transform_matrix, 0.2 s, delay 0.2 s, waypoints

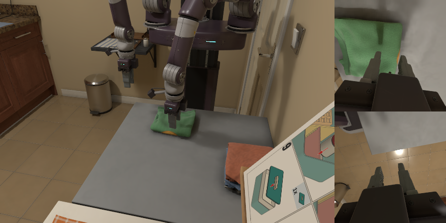R 265 -273 942, 0 0 -100, 100 0 0, 34. L 408 -32 864, -15 0 -99, 98 -15 -15, 40. Base. Camera 1193 106 1424, -82 -18 -54, -21 98 1
right matrix: 0.003 1.000 -0.005 0.265 1.000 -0.003 -0.001 -0.273 -0.001 -0.005 -1.000 0.942; gripper: 0.034
left matrix: 0.149 0.978 -0.149 0.408 0.989 -0.150 0.005 -0.032 -0.017 -0.148 -0.989 0.864; gripper: 0.040
base: 0.000 0.000 0.000

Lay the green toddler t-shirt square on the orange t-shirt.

right matrix: 0.003 1.000 0.004 0.264 1.000 -0.003 -0.003 -0.272 -0.003 0.004 -1.000 0.942; gripper: 0.035
left matrix: 0.032 0.988 -0.149 0.411 0.999 -0.031 0.006 -0.045 0.001 -0.149 -0.989 0.851; gripper: 0.043
